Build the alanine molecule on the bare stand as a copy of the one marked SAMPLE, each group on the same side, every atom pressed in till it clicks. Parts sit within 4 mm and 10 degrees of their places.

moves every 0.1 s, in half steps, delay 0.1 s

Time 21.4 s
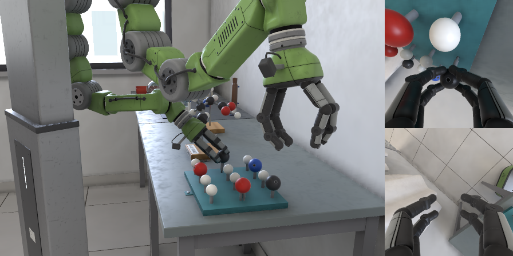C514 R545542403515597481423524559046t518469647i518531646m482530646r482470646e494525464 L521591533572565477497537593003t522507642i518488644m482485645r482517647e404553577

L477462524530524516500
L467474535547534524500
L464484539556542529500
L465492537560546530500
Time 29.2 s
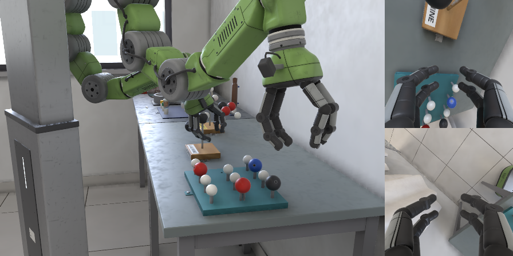C514 R544542403515597481423524559046t518469647i518531646m482530646r482470646e494525464 L517582552545589504575460552040t518528647i518472647m482472647r482528647e418547574

L545520473430464475500
L548526470432464475500
L548532470436466477500
L543534472449474481500
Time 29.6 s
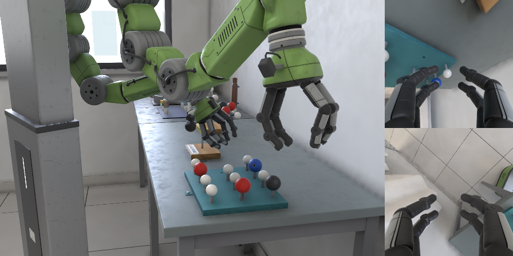C514 R544542403515597481423524559046t518469647i518531646m482530646r482470646e494525464 L527585546559578479555480581040t518528647i518472647m482472647r482528647e416549576

L534532480465482486500
L523524489482490492500
L513518494
L506512496
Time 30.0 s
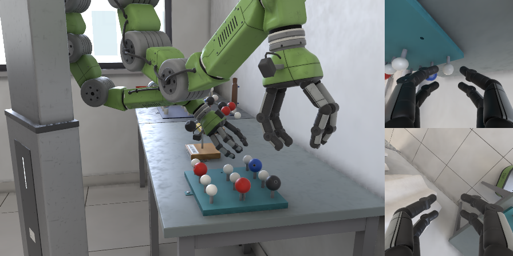C514 R545542403515597481423524559046t518469647i518531646m482530646r482470646e494525464 L536592541569565469541501591040t518528647i518472647m482472647r482528647e417550576

L501506498
L498502499501500498500
hold
hold
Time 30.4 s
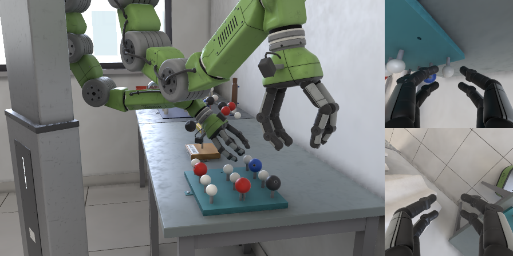C514 R544542403515597481423524559046t518469647i518531646m482530646r482470646e494525464 L537593540570564469541500591040t518528647i518472647m482472647r482528647e417550576

hold
hold
hold
L498498499
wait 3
L504506495t500494500i500505500m500505500r500495500
L511512491
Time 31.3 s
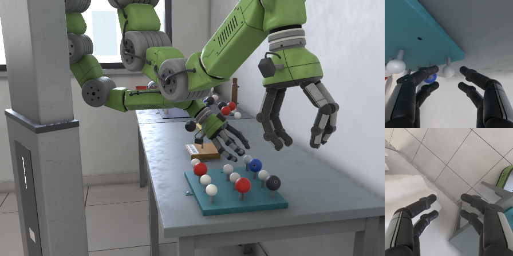C514 R544542403515597481423524559046t518469647i518531646m482530646r482470646e494525464 L537594539570564469541500591038t518527647i518473647m482473647r482527647e418550576

L516516490t500494500i500505500m500505500r500495500
L516516490t500494500i500505500m500505500r500495500
L513514492t500494500i500505500m500505500r500495500
L508508494t500494500i500505500m500505500r500495500
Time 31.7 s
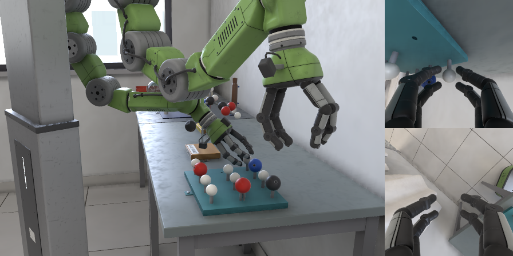C514 R545542403515597481423524559046t518469647i518531646m482530646r482470646e494525464 L541597537570564469541500591023t518518647i518480647m482479647r482520647e422549574

L503502499t500494500i500505500m500505500r500495500
Lt500494500i500505500m500505500r500495500
Lt500494500i500505500m500505500r500495500
Lt500494500i500505500m500505500r500495500
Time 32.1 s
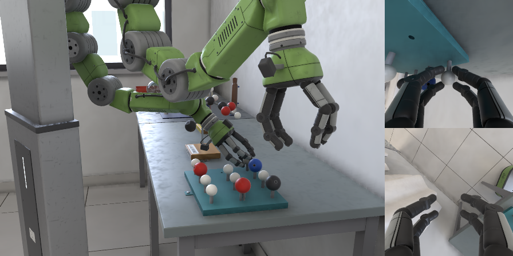C514 R544542403515597481423524559046t518469647i518531646m482530646r482470646e494525464 L542598537570564469541500591010t518511647i518485647m482485647r482515647e423549574

Li500505500m500506500r500495500
L498500499t500500499i500502500m500506500r500495500
Li500499500m500507499r500495500
Li500499500m500508499r500499500
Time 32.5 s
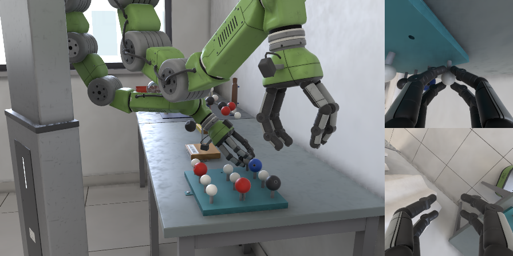C514 R545542403515597481423524559046t518469647i518531646m482530646r482470646e494525464 L542598537570564469541500591006t518510647i518488647m482488648r482511647e423549574

Lt500490496i500512495m500514494r500488494
Lt500478489i500530484m500530482r500470483
Lt500473485i500536478m500537475r500463476
L497500501i500531480m500532478r500468479
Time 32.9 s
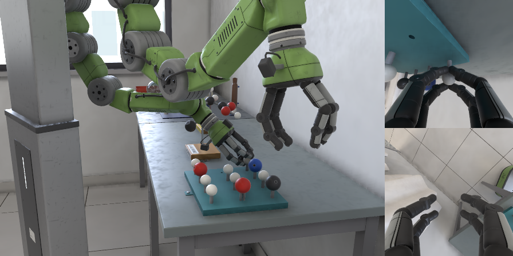C514 R544542403515597481423524559046t518469647i518531646m482530646r482470646e494525464 L542598537570564469541500591000t519504645i518494645m482494645r482505645e423549574

L497496501t499477485i500533478m500534476r500467477
L497480501t499479487i500531480m500532478r500469479
L499458502
L497440501497498501500
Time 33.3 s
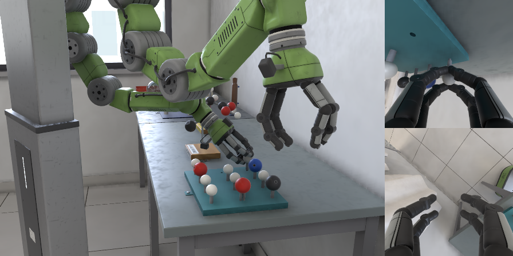C514 R545542403515597481423524559046t518469647i518531646m482530646r482470646e494525464 L542594537570564469541500591000t520504645i518494645m482495645r482505645e422549574

L495430503493494508500
L491408508480484521500t499477485i500533478m500534476r500467477
L484390516470472534500t499474483i500536474m500537472r500464473
L475386525460464544500t499472480i500539469m500540467r500461468
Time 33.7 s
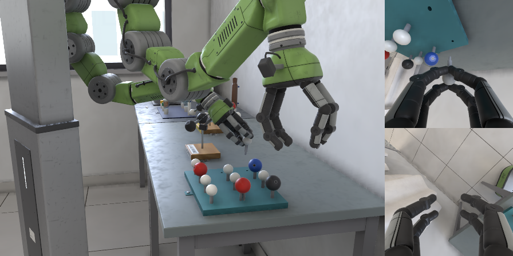C514 R544542403515597481423524559046t518469647i518531646m482530646r482470646e494525464 L540579538566568468532513594000t520504645i518494644m482495645r482505645e423547575

L468392534456458549500t499471479i500541467m500542465r500459466
L460406539454456550500
L453418546454456550500e530470518
L448434550454456550500
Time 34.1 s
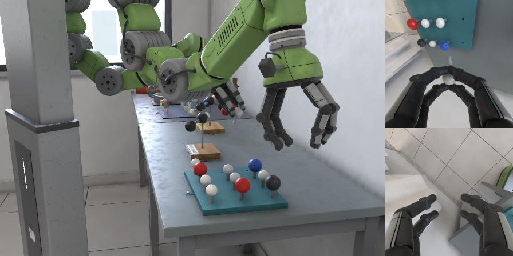C514 R545542403515597481423524559046t518469647i518531646m482530646r482470646e494525464 L531556546550578462487550585000t520503644i518494644m482495645r482504644e430539577

L444446553454456550500t498471479
L441462558453456552500
L438472562453456552500
L435486563452456549500
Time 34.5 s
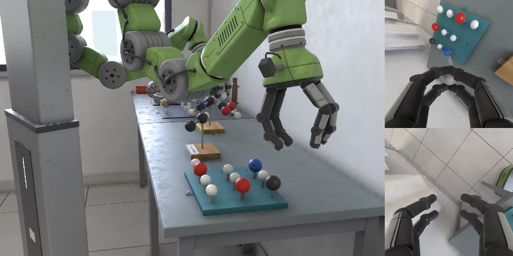C514 R545542403515597481423524559046t518469647i518531646m482530646r482470646e494525464 L519547558536578449443562554000t520503644i518494644m482495645r482504644e428534584

L433498562452456549500
L431510562452458549500
L431520563450458549500
L432534564450458551500
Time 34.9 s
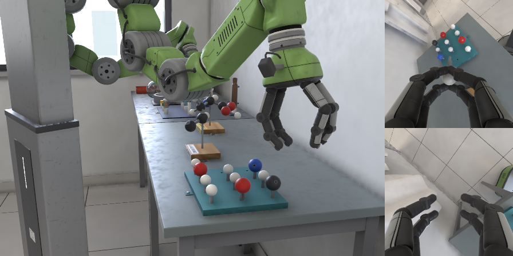C514 R544542403515597481423524559046t518469647i518531646m482530646r482470646e494525464 L505548571530569433413548511000t520503644i518494644m482495645r482504644e418533589

L432544564448460550500
L431554563446462548500
L431564563446462548500
L431578563447464546500
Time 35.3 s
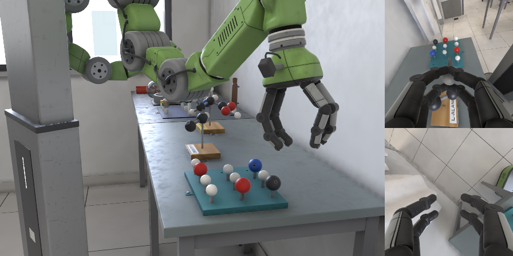C514 R544542403515597481423524559046t518469647i518531646m482530646r482470646e495525464 L491558584530550419405511472000t520503644i518494644m482495645r482504644e409533590

L431592562446466543500
L438604555447468539500e493524521
L448612548453472535500
L468618534459478529500
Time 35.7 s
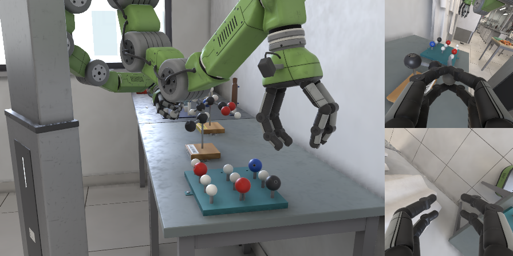C514 R544542403515597481423524559046t518469647i518531646m482530646r482470646e495525464 L478579595538527412416471454000t520503644i518494644m482495645r482504644e408537595

L489612515467482523500
L513572492482488515500
L530526478494494506500
L528500478
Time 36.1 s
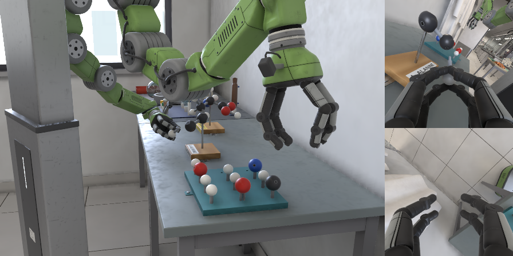C514 R545542404515597481423524559046t518469647i518531646m482530646r482470646e495525464 L481594595543517411424454454000t520503644i518494644m482495645r482504644e412542601

L516492484502498501500
L509492492t499473481i500539470m500539468r500461470
L503496497t499478486i500533478m500533477r500468478
Lt499480487i500531480m500531479r500470480
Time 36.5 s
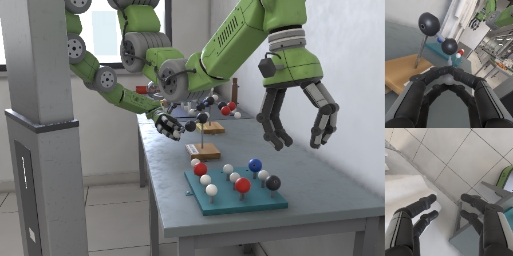C514 R544542403515597481423524559046t518469647i518531646m482530646r482470646e495525464 L483593593544518412424454453000t520503644i518494644m482495645r482505644e412542599

L498498499
hold
hold
hold
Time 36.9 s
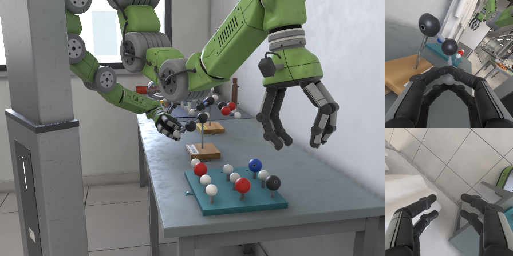C514 R545542403515597481423524559046t518469647i518531646m482530646r482470646e495525464 L483593593544518412424454453000t520503644i518494645m482495645r482505644e412542599

L501498498503500503500
L503496497504500506500
L504494495503500505500
L504494495
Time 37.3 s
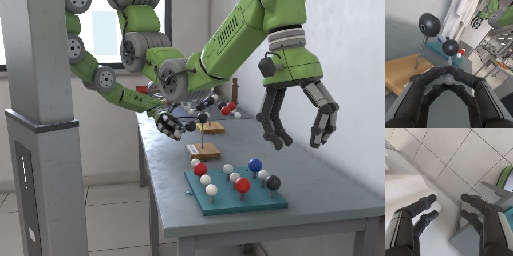C514 R544542403515597481423524559046t518469647i518531646m482530646r482470646e495525464 L484592592543521412426453452000t520503644i518494645m482495645r482505644e412541598

L504494495
L504494495
L506494494
L506492494
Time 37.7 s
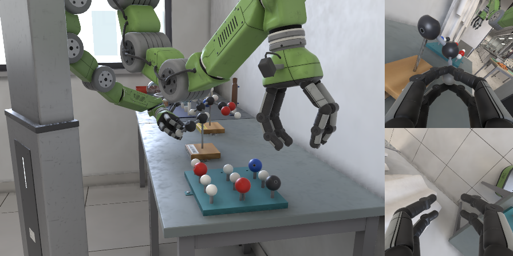C514 R544542403515597481423524559046t518469647i518531646m482530646r482470646e495525464 L486591591543521412426453452000t520503644i518494645m482495645r482505644e412541597

L504492495
L504494495
L506494496
L508492494t498476484i500535476m500535474r500466475
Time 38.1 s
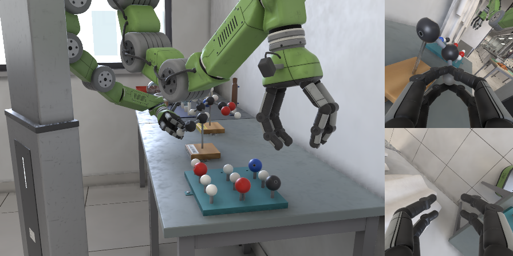C514 R544542404515597481423524559046t518469647i518531646m482530646r482470646e495525464 L487590590543521412426452452000t520503644i518494644m482495645r482505644e412541597

L509490492t498474482i500538472m500539470r500462471
L511488491t499471479i500541467m500542465r500459466
L514486490
L498500499r500460467
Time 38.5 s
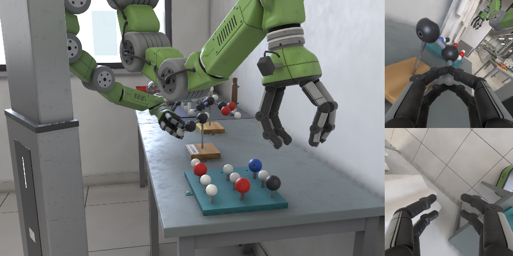C514 R544541404515597481423524559046t518469647i518531646m482530646r482470646e495525464 L487590590543521412426452453000t520503644i518494644m482495645r482504644e411541596

Lt499475483i500537473m500537471r500464473
L501498498
Lt498474482i500538472m500538470r500463472
L501498498500500500500i500538471m500539469r500462471
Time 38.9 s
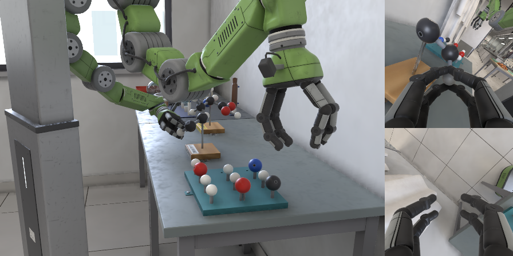C514 R544542403515597481423524559046t518469647i518531646m482530646r482470646e495525464 L487590590543521412426453452000t520503644i518494644m482495645r482505644e412541597

Lt498473481i500539470m500540468r500461470
L500500500t499472480i500540469m500540467r500460468
L497502503i500541468m500541466
L494504504t498471479i500541467m500541465r500459467
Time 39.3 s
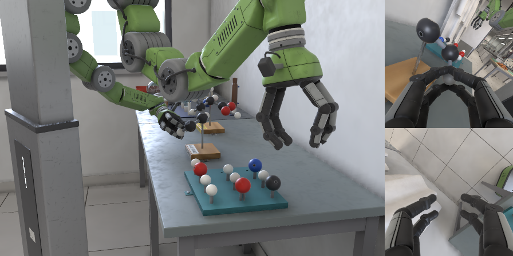C514 R544542403515597481423524559046t518469647i518531646m482530646r482470646e495525464 L487590590543521412426453452000t520503644i518494644m482495645r482504644e412541597

Lt498471479
hold
hold
L496502501t498473481i500539470m500539468r500461469
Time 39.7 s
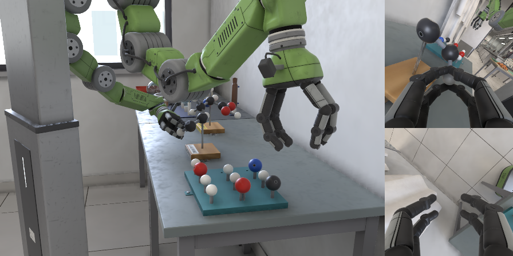C514 R544542403515597481423524559046t518469647i518531646m482530646r482470646e495525464 L487590590543521412426453452000t520503644i518494644m482495645r482505644e412541597

Lt499488491i500523485m500523484r500477485
L497502501t499510500i500497499m500496498r500505499
Lt499521502i500482502m500481501r500519502
Lt499520503i500481503r500519503
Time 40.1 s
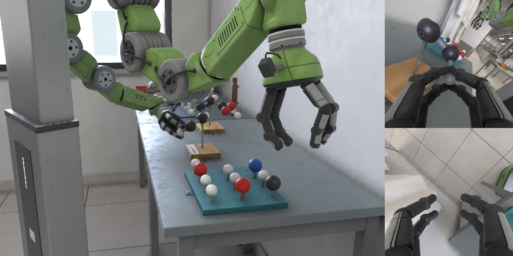C514 R545542403515597481423524559046t518469647i518531646m482530646r482470646e495525464 L487590590543521412426453452004t520511644i518491644m482491644r482509644e412541597

L493500502t499517503i500481503m500485503r500520503
L489494513t499506501i500493501r500509501
L484490528501500498500t500501500r500502500
L477482543504502495500t500498500i500501500
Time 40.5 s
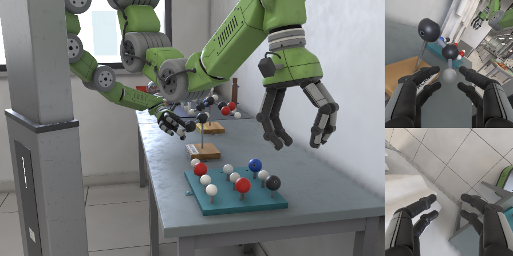C514 R544542403515597481423524559046t518469647i518531646m482530646r482470646e495525464 L485590593543521412426453452036t518526647i518474647m482476647r482526647e412541598

L475468549508506490500m500499500r500498500
L482436534518514478500
L494406511526520466500
L511396474534528454500
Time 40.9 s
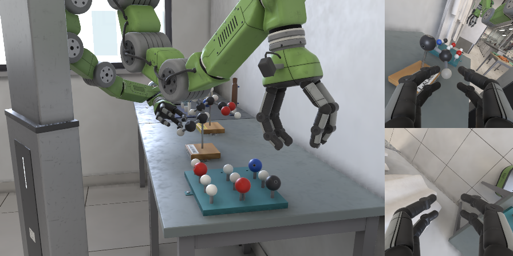C514 R545542404515597481423524559046t518469647i518531646m482530646r482470646e495525464 L482578600540526412416470454033t519525647i518475647m482476647r482525647e411536599

L527402444537534447500
L535418425538536443500
L536434421537538440500
L536450421535540440500
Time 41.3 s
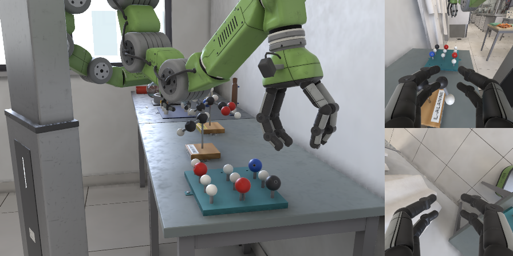C514 R544542403515597481423524559046t518469647i518531646m482530646r482470646e495525464 L488561586530537412405517475033t519524647i518475647m482475647r482525647e410533593

L538460422535540440500
L538468422533540439500
L536476423531542439500
L534484423530542440500
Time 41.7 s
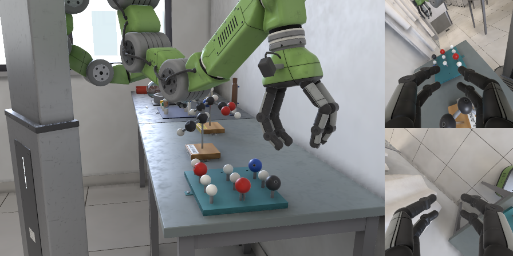C514 R544542403515597481423524559046t518469647i518531646m482530646r482470646e495525464 L497554570522547415420558512033t519524647i518475647m482475647r482525647e414535590

L533490425530542440500
L533496427530544440500
L533500427528544440500
L533506427526546439500
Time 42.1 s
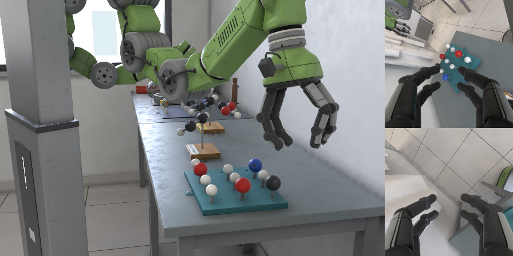C514 R545542403515597481423524559046t518469647i518531646m482530646r482470646e495525464 L504554555518557420459578547033t519524647i518475647m482475647r482525647e420537587

L530512428526546441500
L530518430526546441500
L530524430526546441500
L529528432526548441500
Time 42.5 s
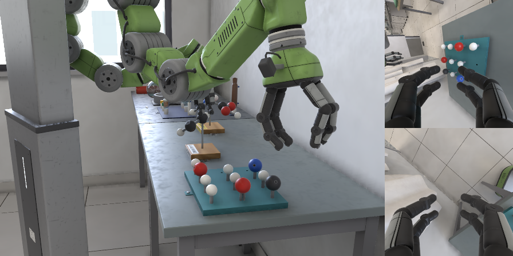C514 R545542403515597481423524559046t518469647i518531646m482530646r482470646e495525464 L511558540517564425512574566033t519524647i518475647m482475647r482525647e426539583

L527534431526548441500
L527542431524550440500
L527548431524550440500
L527556431521550442500
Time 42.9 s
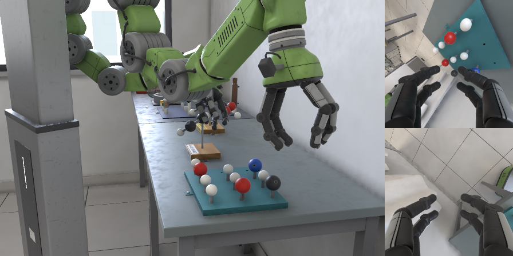C514 R545542403515597481423524559046t518469647i518531646m482530646r482470646e495525464 L518567526518570431562546563033t519524647i518475647m482475647r482525647e431541577

L527566431521550442500
L527578431521546444500
L525582432519542449500
L518570447513528466500
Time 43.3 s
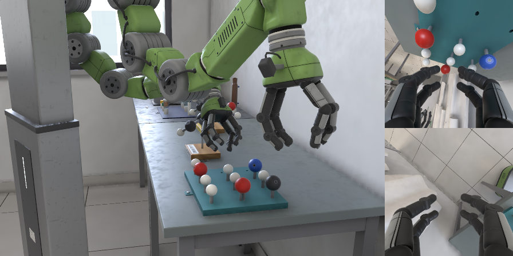C514 R545542403515597481423524559046t518469647i518531646m482530646r482470646e494525464 L524583511522572434592508539033t519524647i518475647m482475647r482525647e435542571

L511552461506512483500
L506534477503502492500
L502520486
L501510492
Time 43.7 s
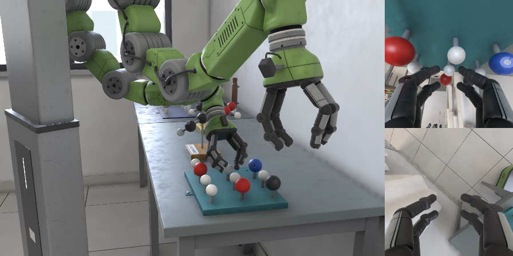C514 R545542403515597481423524559046t518469647i518531646m482530646r482470646e494525464 L526592506524572435594500534033t519524647i518475647m482475647r482525647e437542569

L497506495
hold
hold
hold
L501506492t500494500i500505500m500505500r500495500
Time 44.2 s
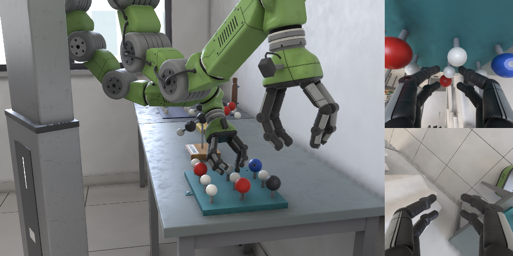C514 R545542403515597481423524559046t518469647i518531646m482530646r482470646e494525464 L526593505524572435594500535033t519524647i518475647m482475647r482525647e437542568

L503514484
L504518482t500494500i500505500m500505500r500495500
L506518483t500494500i500505500m500505500r500495500
L502516486t500494500i500505500m500505500r500495500
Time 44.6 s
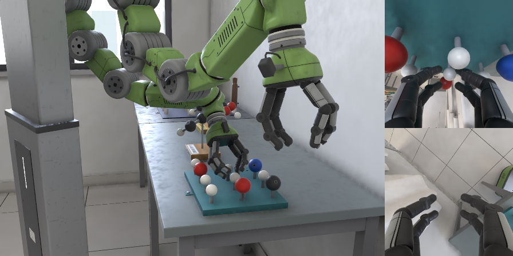C514 R545542403515597481423524559046t518469647i518531646m482530646r482470646e494525464 L527596502524572435594500535022t519518647i518480647m482480647r482520647e440541566

L501508490t500494500i500505500m500505500r500495500
L499504496t500494500i500505500m500505500r500495500
Lt500494500i500505500m500505500r500495500
Lt500494500i500505500m500505500r500495500
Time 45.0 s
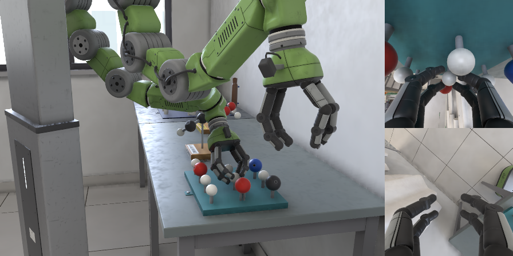C514 R545542403515597481423524559046t518469647i518531646m482530646r482470646e494525464 L528598500524572435594500535008t519510647i518486647m482486647r482514647e441540565

Lt500495500i500505500m500501500r500494500
Li500505500r500500499
Li500506499r500501499
Lt500497499i500502499m500504499r500497499
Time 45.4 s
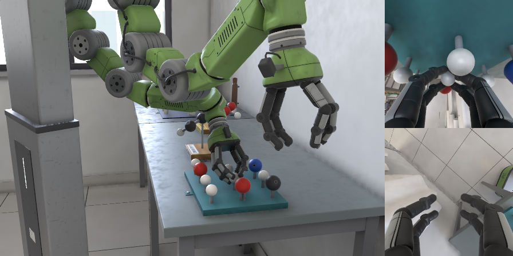C514 R545542403515597481423524559046t518469647i518531646m482530646r482470646e494525464 L528598500524572435594500535000t519506648i518490647m482486647r482511647e441540566

Lt500485492i500520489m500522490r500478490
Lt500473483i500535476m500537477r500463477
Lt499470479i500540470m500541471r500459471
L498494499t498476485i500534477m500530480r500469480
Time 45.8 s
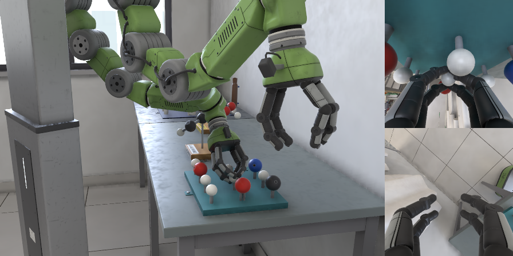C514 R545542403515597481423524559046t518469647i518531646m482530646r482470646e494525464 L528598500524572435594500535000t520502646i518492646m482494644r482505644e441540566

L498478499
L497460501
L492448510
L484442522
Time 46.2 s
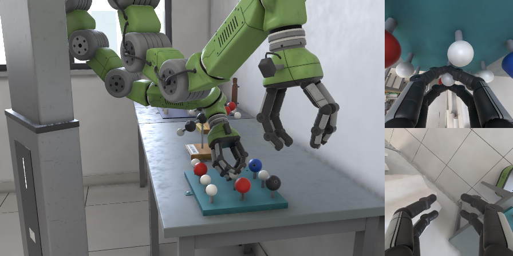C514 R545542403515597481423524559046t518469647i518531646m482530646r482470646e494525464 L528592500524572435594500535000t520502645i518492646m482494644r482505644e439540566

L465442548501502498500t498474482i500538473m500533476r500466475
L448442573504506495500t498472479i500541468m500537472r500462471
L436448591508512488500t498469477i500544464m500540468r500459467
L432452598515518482500
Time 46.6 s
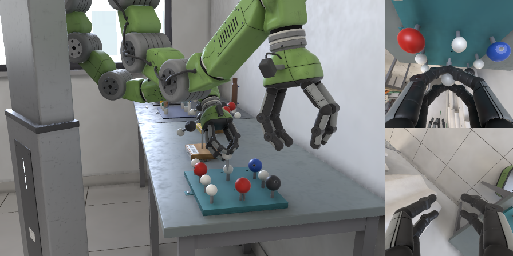C514 R545542403515597481423524559046t518469647i518531646m482530646r482470646e494525464 L520580512525573436594496533000t520502645i518492646m482495644r482504644e428545573

L431456599523524476500
L431458599528528471500r500460467
L431460599535528471500
L431464601539526471500e439510513
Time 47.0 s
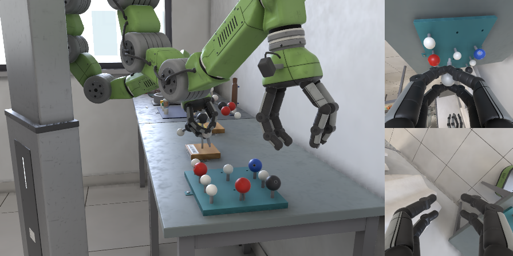C514 R544542403515597481423524559046t518469647i518531646m482530646r482470646e495525464 L506571533530578444595474514000t520501645i518492646m482495644r482504644e413548579

L432466604542522476500e442508510
L433470606540520480500e445502507
L439476608532514485500e449498506
L446486604521508492500e459498503
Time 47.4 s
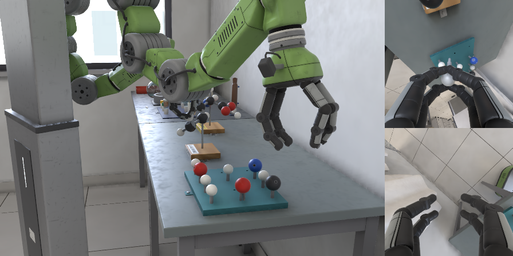C514 R544542403515597481423524559046t518469647i518531646m482530646r482470646e495525464 L492564556538585463589456490000t520501645i518492646m482495644r482504644e400549581

L465498585511504497500
L484510562
L498516537
L504514520t498472479i500542467m500537471r500462470
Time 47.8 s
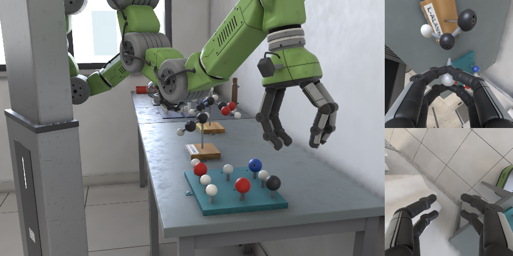C514 R544542403515597481423524559046t518469647i518531646m482530646r482470646e495525464 L486564572539586467588455485000t520501645i518492646m482495644r482504644e397549581

L503510511502500501500t498477485i500536476m500531479r500468479
L500506506t498478486i500534478m500529481r500470480
hold
L497500501
